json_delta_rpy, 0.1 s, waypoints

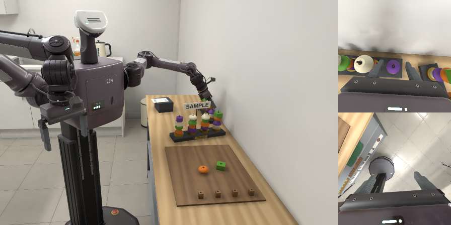R 332 -293 318, 0 0 -100, 0 -100 0, 110. L 268 760 124, 41 41 -82, 70 -71 0, 62. Base. Camera 993 -640 702, -57 73 -38, 78 62 3

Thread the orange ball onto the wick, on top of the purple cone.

{"right": {"position": {"x": -0.2, "y": -0.2, "z": 0.0}, "rotation": {"roll": 0.1, "pitch": 0.0, "yaw": 0.0}}, "left": {"position": {"x": 5.9, "y": -4.0, "z": 26.1}, "rotation": {"roll": -0.4, "pitch": 0.1, "yaw": -0.3}}, "base": {"forward": -0.2, "left": 0.3, "turn_left": 0.0}}
